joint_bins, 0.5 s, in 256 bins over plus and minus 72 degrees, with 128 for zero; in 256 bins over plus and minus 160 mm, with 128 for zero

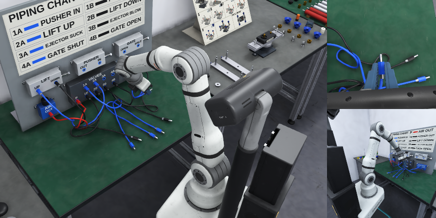R joints 13 16 111 -37 59 111, 489 -213 133, -11 -50 -86, -98 22 0, 11. Torso joints 350. Base. Camera -219 809 1222, 37 -62 -69, -83 -55 4

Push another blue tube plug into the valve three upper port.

125 124 131 127 99 78 1 128 128 128 128
